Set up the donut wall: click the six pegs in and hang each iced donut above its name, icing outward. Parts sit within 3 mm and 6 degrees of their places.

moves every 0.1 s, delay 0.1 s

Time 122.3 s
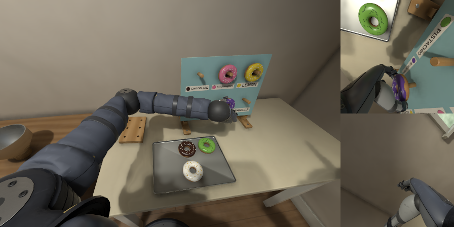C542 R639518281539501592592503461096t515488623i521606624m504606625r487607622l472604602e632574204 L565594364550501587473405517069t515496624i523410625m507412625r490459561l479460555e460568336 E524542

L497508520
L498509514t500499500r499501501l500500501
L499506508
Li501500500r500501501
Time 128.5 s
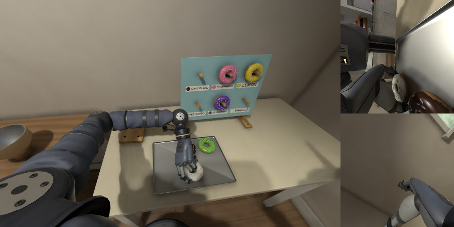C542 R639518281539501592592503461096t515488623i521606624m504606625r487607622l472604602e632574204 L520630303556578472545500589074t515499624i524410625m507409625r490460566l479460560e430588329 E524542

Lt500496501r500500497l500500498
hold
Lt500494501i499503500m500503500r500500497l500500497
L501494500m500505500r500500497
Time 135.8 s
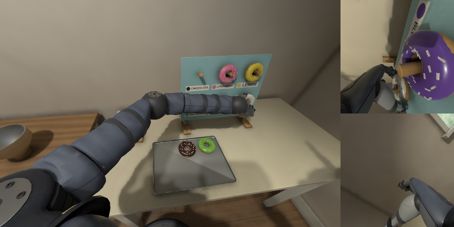C542 R639517281539501592592503461096t515488623i521606624m504606625r487607622l472604602e633574204 L595597377562494578473405514073t515497624i524408626m506408625r490460564l479460558e484566329 E524542

L500498499499498500500t500495500l500500498
L501496497498496501500r500499498
L501495495497493501500
L502495494496492501500
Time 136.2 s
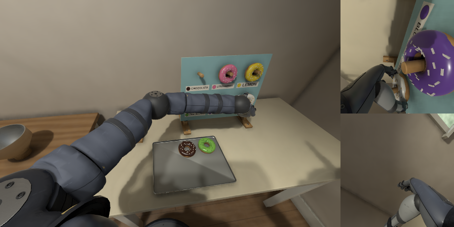C542 R639517281539501592592503461096t515488623i521606624m504606625r487607622l472604602e633574204 L596596376559496581474405514071t515495624i524409625m506409625r491459561l479460555e486565328 E524542

L502496495496492501500e512492494
L501498496496494501500
hold
L500499500499499500500
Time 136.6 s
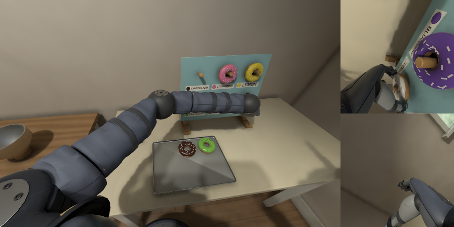C542 R639517281539501592592503461096t515488623i521606624m504606625r487607622l472604602e632573204 L596595374551501586473405517070t515495624i524409625m506410626r491459561l479460555e490563326 E524542

hold
hold
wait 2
L498504504501500500500t500498500i499501500m500501499
L498507507502499500500
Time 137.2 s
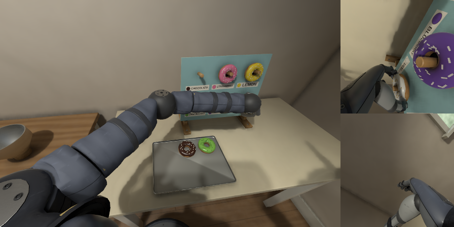C542 R639517281539501592592503461096t515488623i521606624m504606625r487607622l472604602e632573204 L596595374550502587473405517070t515495624i524409625m506410626r491459561l479460555e491563326 E524542

L498506506m500501500r499500501l500500501
Lt500499500i500501500
hold
Lr500500501l500500501
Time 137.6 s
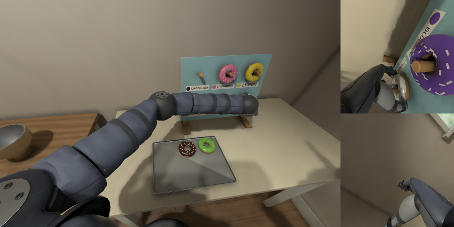C542 R639517281539501592592503461096t515488623i521606624m504606625r487607622l472604602e632574204 L595597376549500587473405515070t515495624i523410625m506410625r490459562l479460556e491564326 E524542

hold
Lt500499500
Lt500501500i500499500m500499500r500500499l500500499
Lt500502500i500497500m500497500
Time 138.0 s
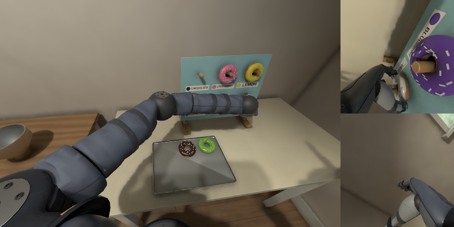C542 R639517281539501592592503461096t515488623i521606624m504606625r487607622l472604602e633574204 L595597376549500587473405515070t515496624i523410625m506411625r490459563l478460557e491564326 E524542

Lt500503500i500496500m500496500
Lt500504500i500495500m500495500
Lt500508500i500494500m500493500r500500502l501500502
hold
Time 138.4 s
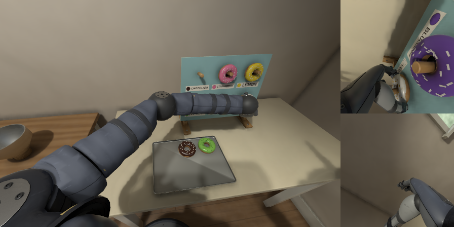C542 R639517281539501592592503461096t515488623i521606624m504606625r487607622l472604602e632574204 L595597376549500587473405516077t515499624i523406625m506407625r490459562l478460556e491564326 E524542

Lr500501503
Lr500500502l500500502
Lr500500502
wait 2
L501498490t501502500i500497500m500497500
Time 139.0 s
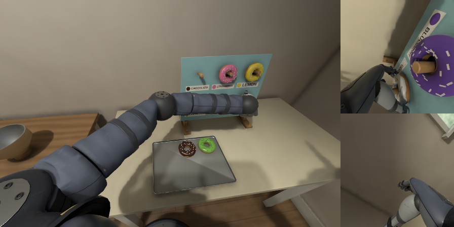C542 R639517281539501592592503461096t515488623i521606624m504606625r487607622l472604602e632573204 L595597376549500587473405516089t514506624i523402625m506401625r490460565l478460559e491564326 E524542

L502495479
L501493471i500498500m500498500
L497493467498500500500
L484496468493499498500
